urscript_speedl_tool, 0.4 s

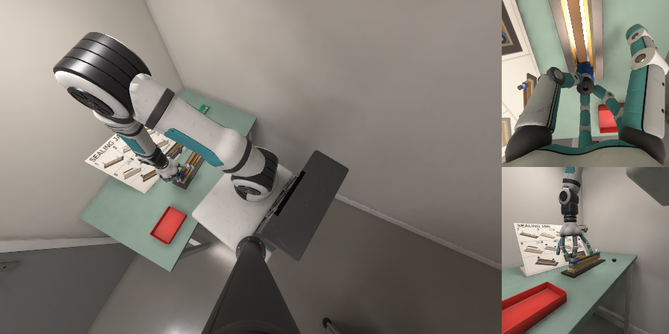R -387 829 281, 0 100 0, 5 0 -100, 24, tips 0 -19 146, 89 -29 145, 12 17 146, -12 15 146, -89 -29 145. Base. Camera 927, 0 93 36, 100 0 0

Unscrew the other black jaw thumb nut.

speedl(in_tool([0.000, -0.001, 0.000, 0.00, -0.02, -1.96]), a=5)
rq_move(240)
set_thumb([0.000, 0.000, 0.000])
set_index([0.000, 0.000, 0.000])
set_middle([0.000, 0.000, 0.000])
set_ring([0.003, 0.001, -0.002])
set_little([0.000, 0.000, 0.000])
set_base([0.000, 0.000, 0.000])
